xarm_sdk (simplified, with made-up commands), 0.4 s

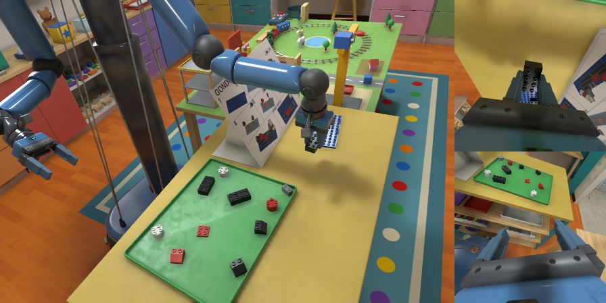R 417 -38 159, 33 78 -53, 92 -15 35, 94. L 287 703 98, -18 10 -98, -53 -85 1, 31. Base. Camera 1035 551 709, -76 -12 -64, -6 99 -12
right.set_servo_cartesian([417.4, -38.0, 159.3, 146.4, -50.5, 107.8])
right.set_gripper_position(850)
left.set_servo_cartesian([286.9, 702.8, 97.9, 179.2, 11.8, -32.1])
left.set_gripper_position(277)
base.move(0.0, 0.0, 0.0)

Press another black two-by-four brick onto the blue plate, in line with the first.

right.set_servo_cartesian([417.6, -38.1, 159.2, 146.4, -50.4, 107.8])
left.set_servo_cartesian([192.7, 732.4, 81.2, 179.9, 10.8, -23.4])
left.set_gripper_position(2)
